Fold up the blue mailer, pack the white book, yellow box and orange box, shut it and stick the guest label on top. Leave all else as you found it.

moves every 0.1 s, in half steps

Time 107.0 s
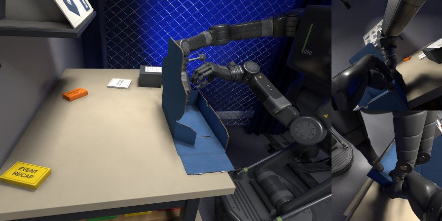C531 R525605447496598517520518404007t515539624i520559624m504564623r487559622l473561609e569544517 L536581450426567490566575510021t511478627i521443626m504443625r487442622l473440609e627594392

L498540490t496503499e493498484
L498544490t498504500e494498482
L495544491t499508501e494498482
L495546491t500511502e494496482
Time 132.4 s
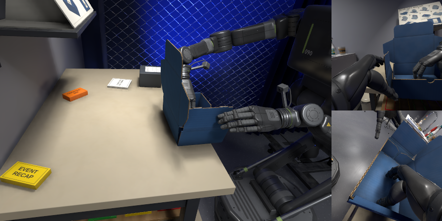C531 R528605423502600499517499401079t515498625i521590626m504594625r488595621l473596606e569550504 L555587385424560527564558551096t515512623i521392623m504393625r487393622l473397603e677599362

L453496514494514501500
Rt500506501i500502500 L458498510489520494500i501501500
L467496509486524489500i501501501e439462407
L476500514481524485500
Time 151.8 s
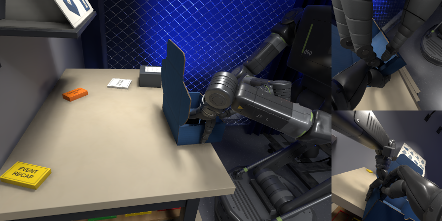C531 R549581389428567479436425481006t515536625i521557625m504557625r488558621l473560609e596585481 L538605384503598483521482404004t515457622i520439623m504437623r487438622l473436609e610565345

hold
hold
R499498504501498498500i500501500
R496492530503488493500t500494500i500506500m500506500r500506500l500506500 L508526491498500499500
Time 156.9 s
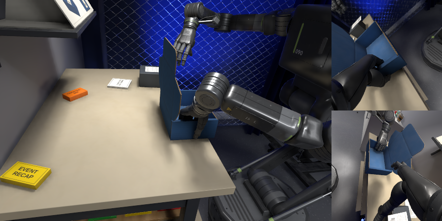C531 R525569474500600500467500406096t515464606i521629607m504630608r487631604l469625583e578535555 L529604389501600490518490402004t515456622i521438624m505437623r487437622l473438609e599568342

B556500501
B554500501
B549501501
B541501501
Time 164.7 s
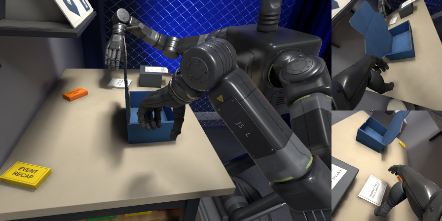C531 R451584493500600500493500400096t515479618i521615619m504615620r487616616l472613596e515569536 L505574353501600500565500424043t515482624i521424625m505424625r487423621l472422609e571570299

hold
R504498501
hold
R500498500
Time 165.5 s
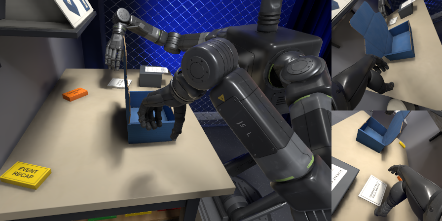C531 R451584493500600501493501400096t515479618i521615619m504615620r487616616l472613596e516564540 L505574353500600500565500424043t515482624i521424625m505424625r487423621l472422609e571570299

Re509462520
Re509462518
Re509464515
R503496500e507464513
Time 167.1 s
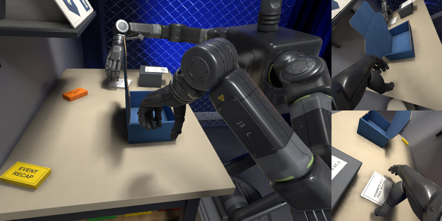C531 R451598493500600500493500400096t515479618i521615619m504615620r487616616l472613596e520551546 L505574353500600500565500424043t515482624i521424625m505424625r487423621l472422609e571570299

R500548497e501510498
R501538498
R503532500
R501518498
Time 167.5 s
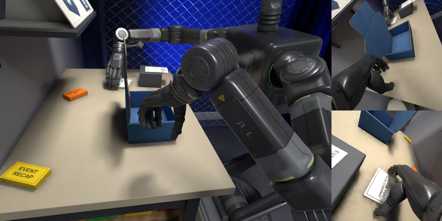C531 R450606493500600500493500400096t515479618i521615619m504615620r487616616l472613596e520553545 L505574353500600500565500424043t515482624i521424625m505424625r487423621l472422609e571570299

hold
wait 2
Rt500504503i500493504m500495503r500495503l500495504
R502498501
Ri500492504m500495503
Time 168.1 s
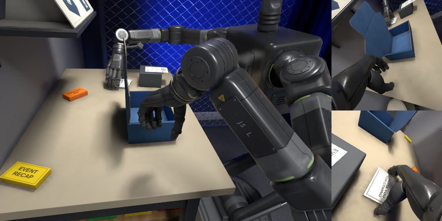C531 R450606492500600500493500400096t515481620i521611622m504612622r488613618l472610599e519553545 L505574353500600500565500424043t515482624i521424625m505424625r487423621l472422609e571570299

Rt500505503i500493503m500495503r500495503l500494504
Rt500505502i500494502m500495502l500493504
Rt500505502m500494501r500495502
Rt500506502i500497501m500493501r500495501
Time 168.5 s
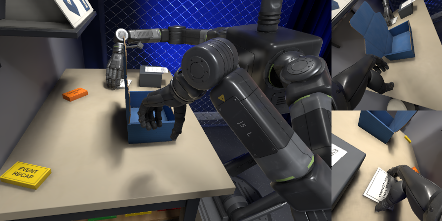C531 R450606492500600500494500400096t515487623i521603625m504607625r488607621l472602603e520553545 L505574353500600500565500424043t515482624i521424625m505424625r487423621l472422609e571570299

Rt500503501i500494500r500495500l500501500
Rt500498500r500495500
Ri500499500m500494500r500495500l500505497
Rr500494500
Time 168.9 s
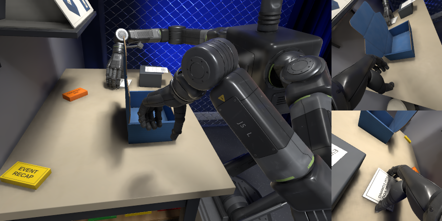C531 R450606492499600500493500400096t515485622i521600625m504604625r488601621l472604603e520553545 L505574353500600500565500424043t515482624i521424625m505424625r487423621l472422609e571570299

Rm500494500r500494500
Rm500493500r500499500
Rm500493501
Rm500493501
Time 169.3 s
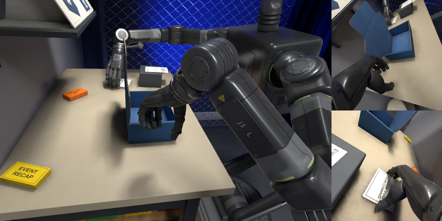C531 R450606492500600500493500400096t515485622i521601625m504599624r488599621l472607600e520553545 L505574353500600500565500424043t515482624i521424625m505424625r487423621l472422609e571570299

Rt500506502i500498501m500498501r500499500
Rt500513504i500494502m500496501r500498500
Rt500519505i500491502m500494501r500497501l500499500
Rt500520504i500490501m500493500r500496501
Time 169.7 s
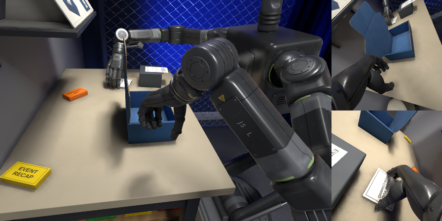C531 R450606493499600500493500400096t515487623i521599626m504599625r487598622l472606601e520553545 L505574353500600500565500424043t515482624i521424625m505424625r487423621l472422609e571570299

Rt500519504m500492500
Rr500497500
hold
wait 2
R502488501r500496501
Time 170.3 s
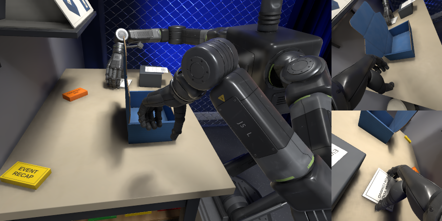C531 R450606492499600500494500400096t516487623i521598626m504598625r487598621l472606600e520553545 L505574353500600500565500424043t515482624i521424625m505424625r487423621l472422609e571570299

R503464503
R503436500498502499500
R503418500
R503430500
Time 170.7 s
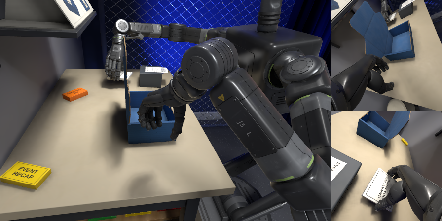C531 R450593493500600500493500400096t516487623i521598626m504598625r487598622l472606600e520550546 L505574353500600500565500424043t515482624i521424625m505424625r487423621l472422609e571570299

R503460500
hold
R501498498
Rt498519504r501497500
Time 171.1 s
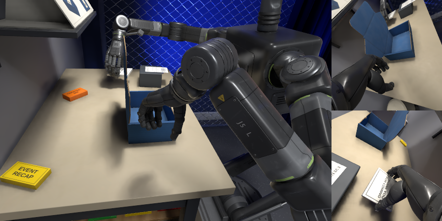C531 R451591493500600500493500400096t516487623i521598626m504598625r487598622l472606600e520549546 L505574353500600500565500424043t515482624i521424625m505424625r487423621l472422609e571570299

hold
hold
hold
R500498500
hold
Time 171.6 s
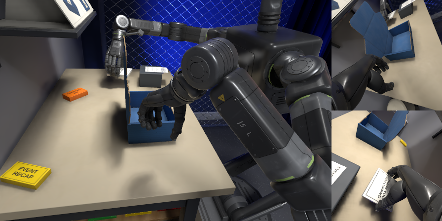C531 R450591493500600500493500400096t515487623i521598626m504598625r488598621l472606600e519549546 L505574353500600500565500424043t515482624i521424625m505424625r487423621l472422609e571570299

hold
hold
R528480471504492498500e500488500
R555464442507486498500e497482500
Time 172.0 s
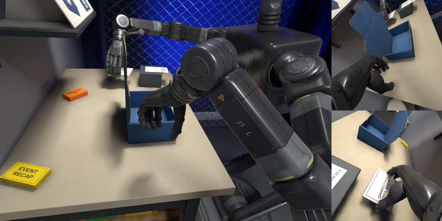C531 R454589489501600501496501400096t515487623i521598626m504598625r488598621l472606600e519548546 L505574353500600500565500424043t515482624i521424625m505424625r487423621l472422609e571570299

R573458425507484498500e499482502
R576468428504486498500e503490503
R578476429503488500500e505492504
R579484430500488500500e503494503
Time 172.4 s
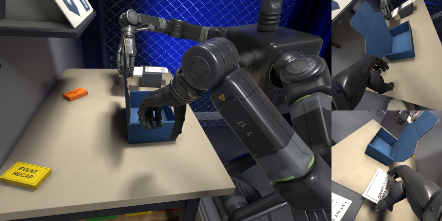C531 R471583472501600505507505400096t515487623i521598626m504598625r488598621l472606600e520545546 L505574353501600500565500424043t515482624i521424625m505424625r487423621l472422609e571571299

R576492425499490502500
R565492419500492503500t499518504r500496501
R557494410500494503500
R547494404500494503500
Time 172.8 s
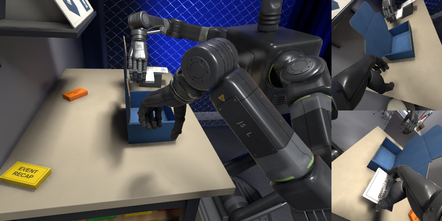C531 R482582457499600505511505401096t515487623i521598626m504598625r488598622l472606600e517545544 L505574353500600500565500424043t515482624i521424625m505424625r487423621l472422609e571570299

R538496399503494503500e447490447
R532498397503494503500r500498500e442486432
R526502395503496503500e441490424
R523508395503496503500e444496419
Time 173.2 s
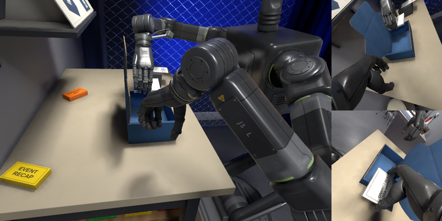C531 R488583436497600508515509401096t515487623i521598626m504598625r488598622l472606600e506543531 L505574353500600500565500424043t515482624i521424625m505424625r487423621l472422609e571570299

R519520400500496503500e452502420
R516528407496496499500
R514546419493496497500
R507556434490496497500
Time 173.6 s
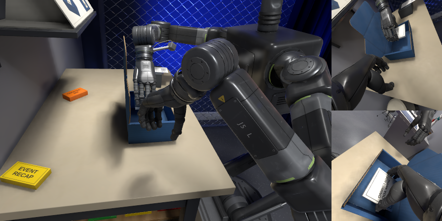C531 R491590417498600506518506402096t515487623i521598626m504598625r488598622l472606600e497546515 L505574352500600500565500424043t515482624i521424625m505424625r487423621l472422609e571570299

R502564453488498496500
R500560469490498497500
R499554486
R500542497497500500500e501520498
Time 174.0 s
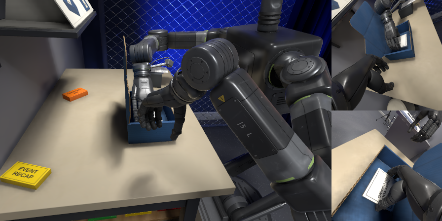C531 R490603410500600501519501402096t515487623i521598626m504598625r488598622l472606600e496555510 L505574352500600500565500424043t515482624i521424625m505424625r487423621l472422609e571570299

R502526501
Rt500517504i500491502r500497501
hold
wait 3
R500498503
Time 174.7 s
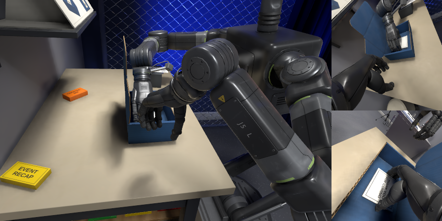C531 R490605410500600500519500402096t515487623i521598626m504598625r487598622l472606600e496556510 L505574352500600500565500424043t515482624i521424625m505424625r487423621l472422609e571570299

R499498504
hold
hold
hold
Rt500509502i500496500m500497500r500499500 L462502493499490502500t500506500i500494500m499494500r500494500l500494500
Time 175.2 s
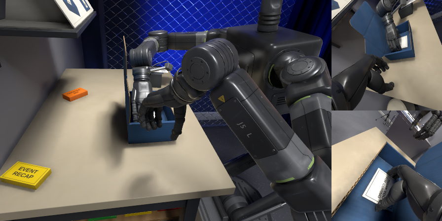C531 R490605411500600500519500402096t515487623i521598626m504598625r487598622l472606600e496556510 L505574352500600500565500424043t515482624i521424625m505424625r487423621l472422609e571570299

Rt500501500i500499500m500499500r500500501 L423508484497480503500t500512500i500489500m499489500r500489500l500489500
Rt500499499i500501500m500501500r500501500l500501499 L399512482495474503500t500517500i500484500m500484500r500484500l501488499
R500494503t500499499i500500501m500502500r500502500l500502499 L399510485493474505500t500518500i500483500m500482500r500483500l501489497
R503470505t500498499i500500501m500503500r500503500l500503498 L399510488492476504500t500517499i500482499m500482500r500482500l500489495
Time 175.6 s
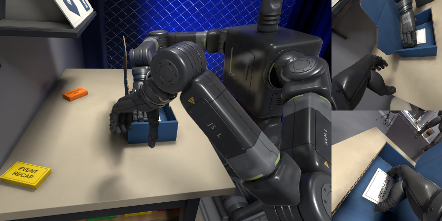C531 R490605411500600500519500402096t516485622i521599626m504599625r487599622l472607600e496556510 L487576349499600497577499436075t515498625i521408626m504408625r487408622l473408608e560572304

R504444511502502501500t500497499i500503500m500503500r500503500l500503498 L401510489492478504500t500514498i500486498m500485500r500489500
R501428524507504503500t500493496i500511495m500512498r500512496l500508494 L399510491491478505500r500493500
R500428541510506503500t500495497i500512495m500512497r500511496l500505496 L398510492492476507500r500496500l499494497
R498434563509510505500t500499498l500503498e516452544 L397508494492476507500t500502500i500499500m500499500l499494497
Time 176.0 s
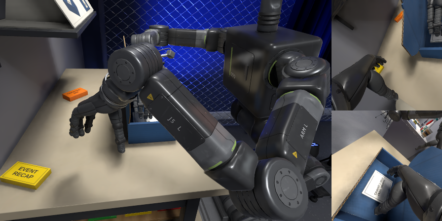C531 R490592415498600504517504401096t516479619i521607623m504609623r487609620l472614595e496549513 L466579346498600492586498449096t515511623i521394624m504394625r487395622l473403606e547571311

R497444583506512505500t502502501r500504499l500498502e530460568 L397510494492478507500l499494497
R494462600501514506500t499502501l500497503e546478586 L399508495491478505500l499494497
R490478608495514503500t500501501i500501499l500496503 L400510494491478505500
R486488612493514502500t501500500 L400510494492478507500
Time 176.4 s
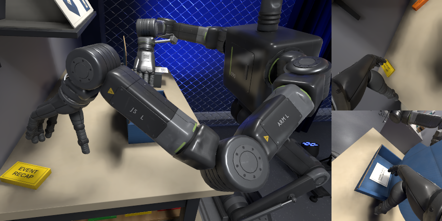C531 R488584437495600504505505400096t516481620i521611621m504613622r487613619l472610598e509544535 L442582344497599486594498465096t515512623i521394624m504393625r487393622l472396602e531566324

R484494613490516502500t500501500l500499501 L398512492492476507500
R476500609490518502500 L397510491492476507500
R469502606490520502500 L402508490492478507500
R453504590493522502500t499500500 L438504494493486505500
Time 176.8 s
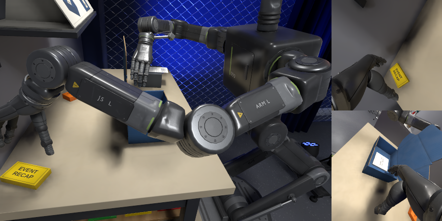C531 R483584457494600499494498400096t516482620i521612620m504613622r487613619l472610598e522546548 L424584342497598481598499478096t515512623i521394624m504393625r487393622l472396602e522559336

R437504575494522501500
R418506547494522501500e505500504
R405510526493522499500e480502486
R398514505493520499500e460510470
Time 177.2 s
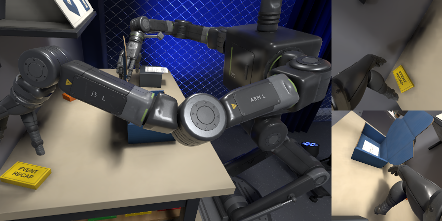C531 R467586468493600495478493403096t515482620i521612620m504613622r487613619l472610598e525547550 L421584342496598479598500481096t515512623i521394624m504393625r487393622l472396602e520558338

R397516491492520501500e452514461
R395518480492520501500e444512452
R397518471492520501500
R397518465494518501500
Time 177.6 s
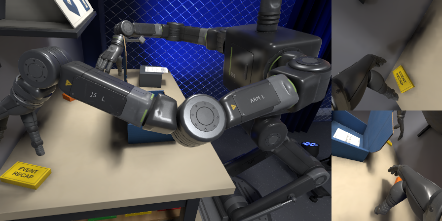C531 R445590465493599489465488407096t515482620i521612620m504613622r487613619l472610598e515549541 L421585342496598479598500481096t515512623i521394624m504393625r487393622l472396602e520558338

R396516463494518501500
R396514463497518500500
R396512463500518500500e437500406
R398506461503518497500
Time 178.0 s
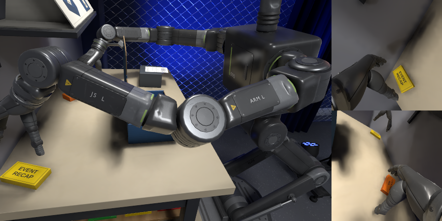C531 R423594459493599488453486413096t515482620i521612620m504613622r487613619l472610598e502552525 L420584342496598479598500481096t515512623i521394624m504393625r487393622l472396602e520558338

R404498463505518497500
R439498471505512497500
R476496486
hold
